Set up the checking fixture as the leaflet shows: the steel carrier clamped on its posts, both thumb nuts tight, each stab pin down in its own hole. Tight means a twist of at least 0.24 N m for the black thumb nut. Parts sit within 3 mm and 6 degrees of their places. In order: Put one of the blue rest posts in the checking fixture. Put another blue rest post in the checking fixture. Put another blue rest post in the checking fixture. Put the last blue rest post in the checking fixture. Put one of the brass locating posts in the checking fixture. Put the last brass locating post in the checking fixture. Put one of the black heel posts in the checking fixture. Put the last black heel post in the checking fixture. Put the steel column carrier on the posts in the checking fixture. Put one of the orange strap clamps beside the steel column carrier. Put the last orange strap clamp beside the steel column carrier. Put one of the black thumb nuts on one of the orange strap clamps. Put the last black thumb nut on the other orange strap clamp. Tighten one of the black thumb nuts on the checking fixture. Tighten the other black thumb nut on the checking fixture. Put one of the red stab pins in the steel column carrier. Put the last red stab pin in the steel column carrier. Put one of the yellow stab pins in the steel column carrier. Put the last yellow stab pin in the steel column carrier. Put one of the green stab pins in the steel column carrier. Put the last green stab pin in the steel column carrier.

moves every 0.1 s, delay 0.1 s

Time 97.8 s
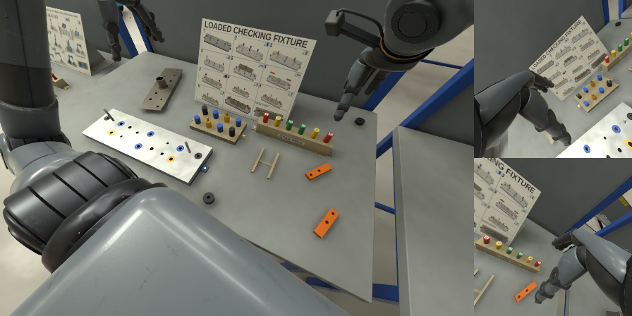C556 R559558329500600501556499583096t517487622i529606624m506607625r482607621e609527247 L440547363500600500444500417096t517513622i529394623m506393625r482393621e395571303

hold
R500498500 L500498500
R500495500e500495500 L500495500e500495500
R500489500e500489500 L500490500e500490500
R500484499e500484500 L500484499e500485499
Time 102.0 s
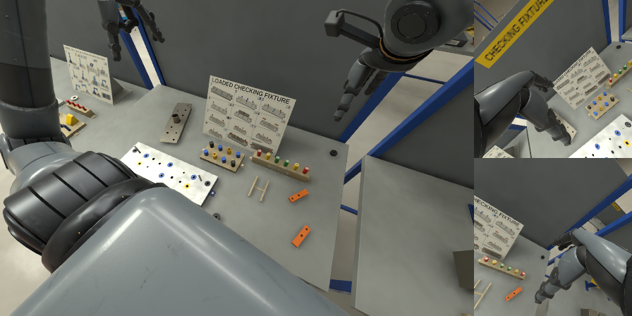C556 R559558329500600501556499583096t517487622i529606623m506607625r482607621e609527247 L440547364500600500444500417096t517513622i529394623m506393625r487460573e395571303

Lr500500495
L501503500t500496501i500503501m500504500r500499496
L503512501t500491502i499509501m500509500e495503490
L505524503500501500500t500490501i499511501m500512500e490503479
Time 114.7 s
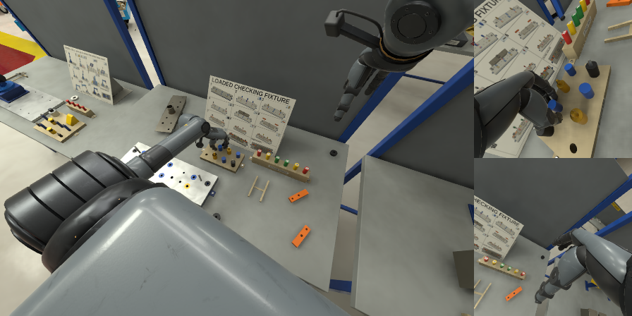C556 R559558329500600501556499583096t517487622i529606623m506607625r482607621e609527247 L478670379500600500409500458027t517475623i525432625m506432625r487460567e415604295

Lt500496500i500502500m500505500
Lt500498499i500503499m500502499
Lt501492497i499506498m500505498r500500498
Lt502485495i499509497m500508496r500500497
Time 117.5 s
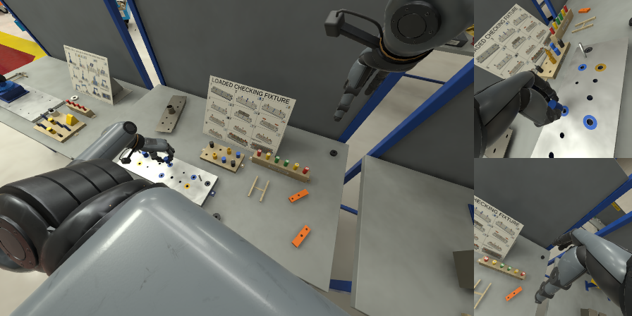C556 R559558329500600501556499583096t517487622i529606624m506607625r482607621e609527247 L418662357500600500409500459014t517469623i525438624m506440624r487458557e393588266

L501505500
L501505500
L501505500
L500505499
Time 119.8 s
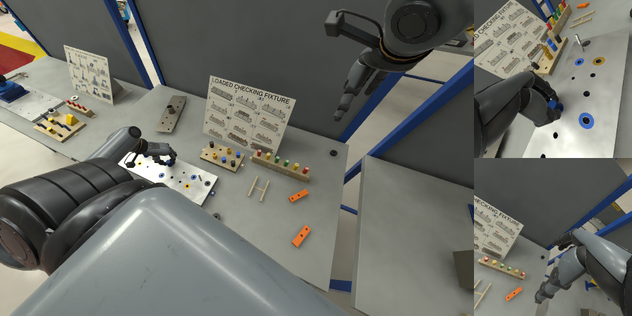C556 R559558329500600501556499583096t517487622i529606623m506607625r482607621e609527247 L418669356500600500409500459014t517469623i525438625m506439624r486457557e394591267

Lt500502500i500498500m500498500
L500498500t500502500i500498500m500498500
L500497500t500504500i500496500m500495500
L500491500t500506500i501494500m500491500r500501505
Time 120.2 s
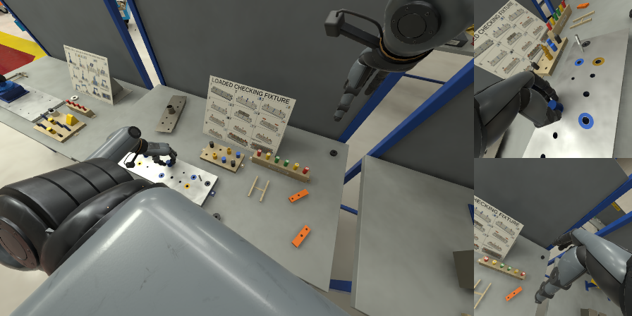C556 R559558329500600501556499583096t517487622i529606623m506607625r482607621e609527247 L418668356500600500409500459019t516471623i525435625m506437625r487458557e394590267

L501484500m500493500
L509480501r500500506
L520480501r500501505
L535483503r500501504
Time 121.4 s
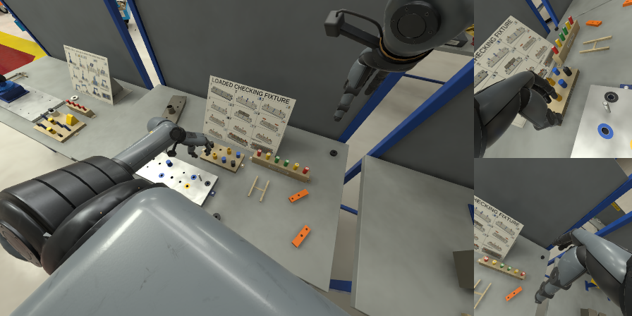C556 R559558329500600501556499583096t517487622i529606623m506607625r482607621e609527247 L462655359500600500409500459032t516477623i526429625m506428625r487460567e398595275

L547506504
L533510503
L518512501
L506509500
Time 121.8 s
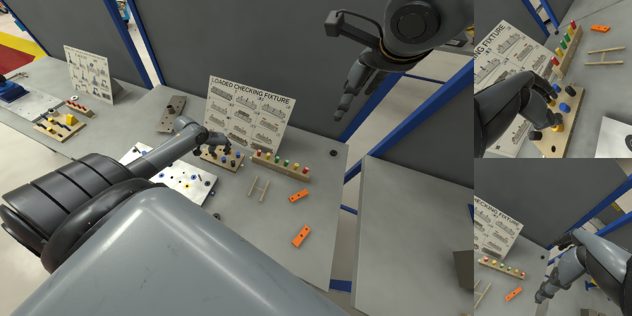C556 R559558329500600501556499583096t517487622i529606624m506607625r482607621e609527247 L481658361500600500409500459032t516477623i526429625m506428625r487460567e406601282

L501504499
hold
hold
L500505501t500499500i500502500m500502500
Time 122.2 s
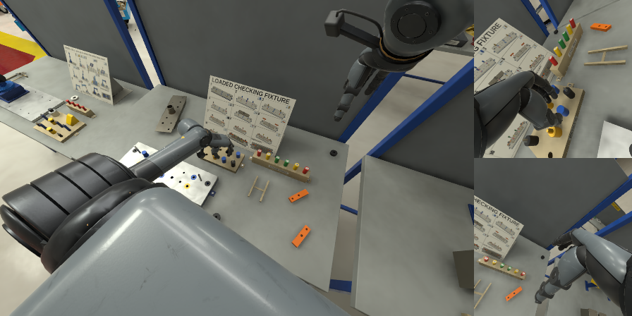C556 R559558329500600501556499583096t517487622i529606623m506607625r482607621e609527247 L483660361500600500409500459032t516477623i526429625m506428625r487460567e408602283

L500512501t501497500
L500517501t501492499i500504499m500504499r500500498
L500519500t500499500i500501500m500501500r500499500
L499516500i500499500r500500501
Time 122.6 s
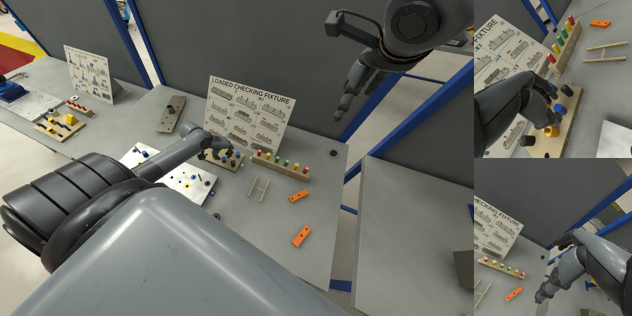C556 R559558329500600501556499583096t517487622i529606623m506607625r482607621e609527247 L483664361500600500409500459027t517474623i525432624m506431624r487460566e409603283

L500511500
L501505500
L500502500
hold
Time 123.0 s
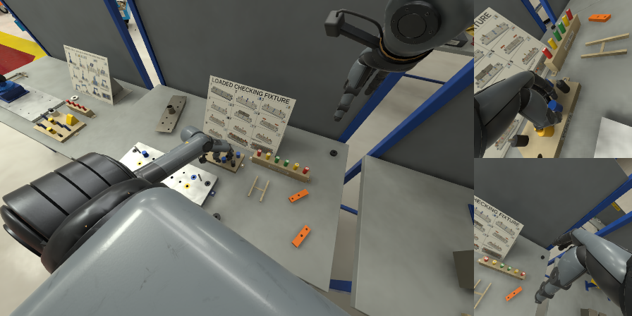C556 R559558329500600501556499583096t517487622i529606623m506607625r482607621e609527247 L483670361500600500409500459028t517475623i526431624m506431625r487460567e410604283

hold
Lt500498500i500502500m500503500
Lt500493500i499507500m500505500
Lt500491500i499510500m500505500
Lt500497500i500504500m500505500
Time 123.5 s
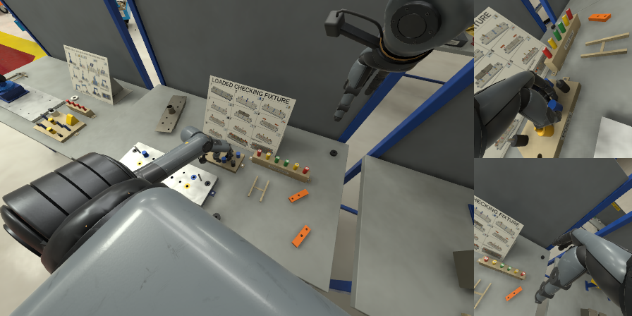C556 R559558329500600501556499583096t517487622i529606623m506607625r482607621e609527247 L483670361500600500409500459020t517471623i525435625m506435625r487460567e410604283

Lt500502500i500499500m500505500
Lt501497499i500503499m500501499
Lt501489497i499506498m500502498r500500497
hold
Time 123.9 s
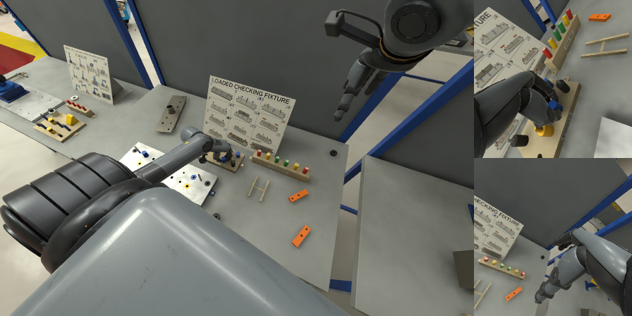C556 R559558329500600501556499583096t517487622i529606623m506607625r482607621e609527247 L483670361500600500409500459017t517470623i525437625m506438624r487460567e410604283

L500498500t501489498i500506499m500504499r500500497
L500491500t501489497r500500497
L499482499i499507498m500505498r500500497
L491474497r500500497e490493494
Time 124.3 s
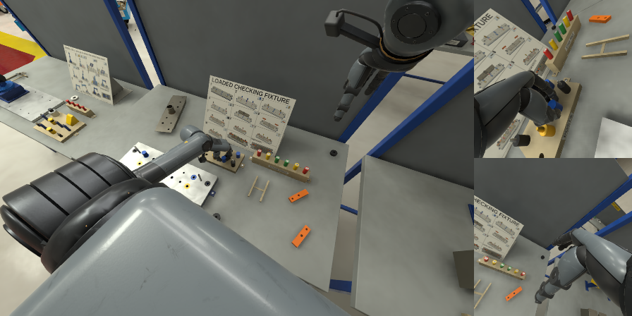C556 R559558329500600501556499583096t517487622i529606624m506607625r482607621e609527247 L483667361500600500409500459014t516468623i525437625m506437625r487460563e409604283

L480471494t502489497i499508498r500500497
L465477490t502487496i499508498m500506498
L454486486t502485495i499509497r500499497
L448494485t502484495m500507497
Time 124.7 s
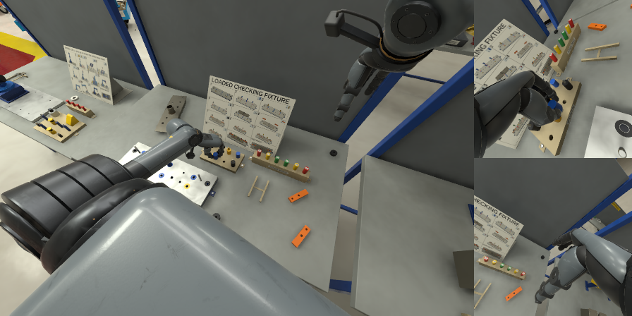C556 R559558329500600501556500583096t517487622i529606623m506607625r482607621e609527247 L472657358500600500409500459014t516468623i525438625m506438624r487460559e402599278

L448498485
L448499486r500499499
L448499486
L448499485e491485475
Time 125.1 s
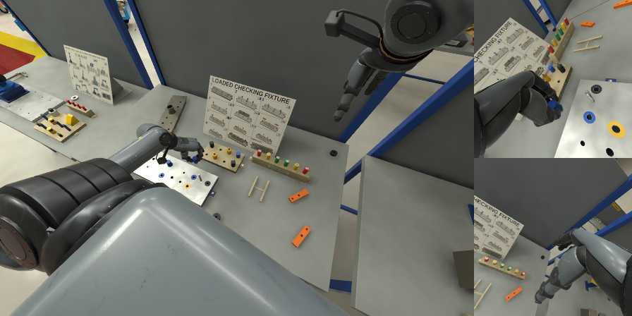C556 R559558329500600501556499583096t517487622i529606623m506607625r482607621e609527247 L446656351500600501409501459014t516468623i525438625m506438624r487458557e392587264

L448500485
L448500485
L449501486
L452506487
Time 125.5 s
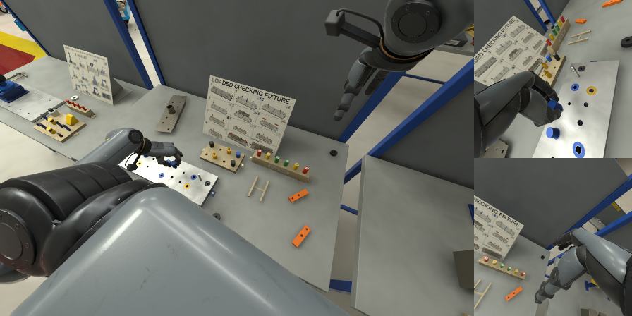C556 R559558329500600501556499583096t517487622i529606623m506607625r482607621e609527247 L424656345500600501409500459014t516468623i525438625m506438624r487458557e390582255

L458510489
L473513492
L487513496
L495508499
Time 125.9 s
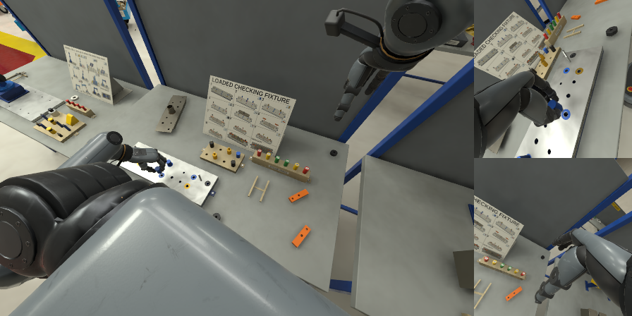C556 R559558329500600501556499583096t517487622i529606623m506607625r482607621e609527247 L412660342500600500409500459014t516468623i525438625m506438624r487458557e390582252

hold
hold
hold
L501501499
L501503500
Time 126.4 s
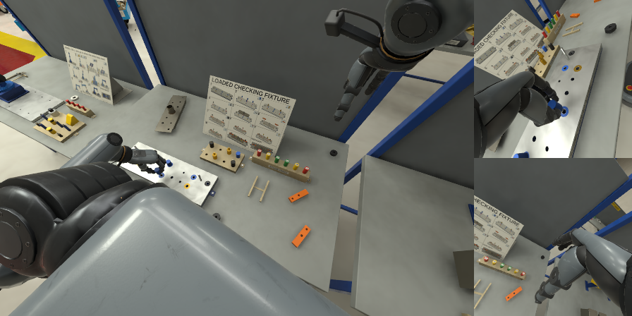C556 R559558329500600501556499583096t517487622i529606623m506607625r482607621e609527247 L411661342500600500409500459014t516468623i525438625m506438624r487458557e390582253

L501504501
L500505501
L500505500
L500505500
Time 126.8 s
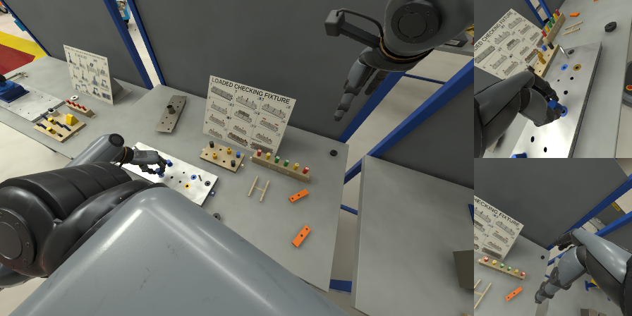C556 R559558329500600501556499583096t517487622i529606623m506607625r482607621e609527247 L411663342500600500409500459014t516468623i525438625m506438624r487458557e391583253

L500505500
L500505500
L500505500
L501505500
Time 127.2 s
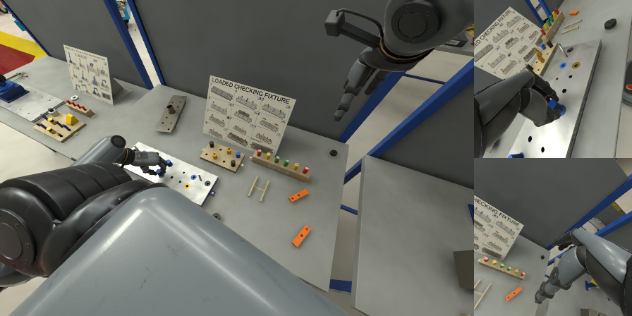C556 R559558329500600501556499583096t517487622i529606623m506607625r482607621e609527247 L411666342500600500409500459014t516468623i525438625m506438624r487458557e391584254

L501505500
L500505500
L500505500
hold
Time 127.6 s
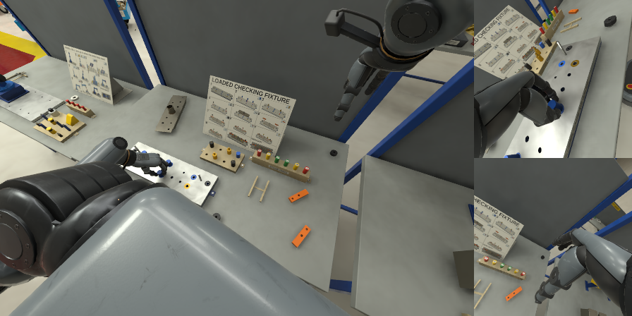C556 R559558329500600501556499583096t517487622i529606624m506607625r482607621e609527247 L411668342500600500409500459014t516468623i525438625m506438624r487458557e392585255

L500499500i499509497m500505498r500499500
hold
L500500500
hold
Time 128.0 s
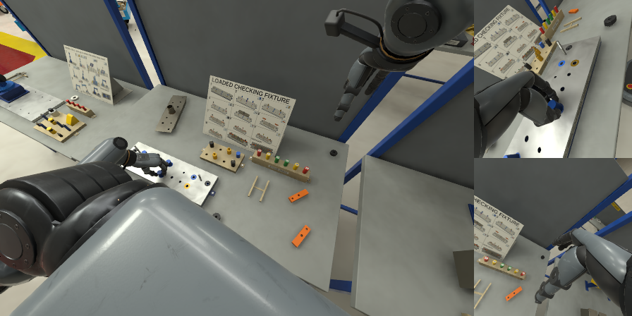C556 R559558329500600501556499583096t517487622i529606623m506607625r482607621e609527247 L411668342500600500409500459014t516468623i525438624m506438624r486457557e392585255

hold
hold
Lt502488497i499508498m500505499
L501499500t501495499i500503499m500502499
